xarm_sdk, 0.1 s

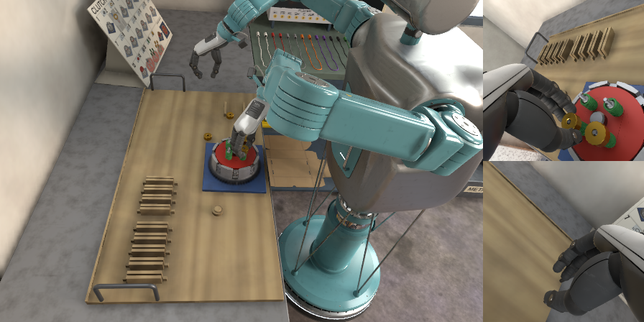R 537 -271 969, 0 0 -100, 100 1 0, 26, tips 15 26 125, 24 68 125, 6 67 125. L 430 62 961, 1 1 -100, -62 -78 -2, 19, tips 14 -28 125, 24 -62 126, 7 -62 126. Base. Camera 508 676 1552, -8 -69 -72, -100 4 8
right.set_servo_cartesian([536.8, -270.6, 968.8, -179.8, -0.1, 90.4])
right.set_gripper_position(228)
right.move_thumb(14.8, 26.4, 124.5)
right.move_index(23.6, 67.5, 124.9)
right.move_middle(6.4, 67.0, 125.3)
left.set_servo_cartesian([430.0, 61.6, 961.5, -179.0, -0.2, -38.5])
left.set_gripper_position(171)
left.move_thumb(13.6, -27.8, 125.2)
left.move_index(24.4, -61.8, 126.0)
left.move_middle(6.9, -62.5, 125.8)
base.move(0.0, 0.0, 0.0)

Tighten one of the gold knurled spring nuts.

right.set_servo_cartesian([536.9, -270.3, 969.0, -179.9, -0.1, 90.4])
right.set_gripper_position(232)
right.move_thumb(14.4, 26.7, 124.7)
right.move_index(23.8, 67.7, 124.9)
right.move_middle(6.5, 67.5, 125.4)
left.set_servo_cartesian([430.1, 61.5, 961.5, -179.0, -0.2, -48.0])
left.set_gripper_position(32)
left.move_thumb(15.7, -36.8, 123.2)
left.move_index(23.4, -56.8, 125.0)
left.move_middle(5.9, -60.5, 124.8)
base.move(0.0, 0.2, 0.0)
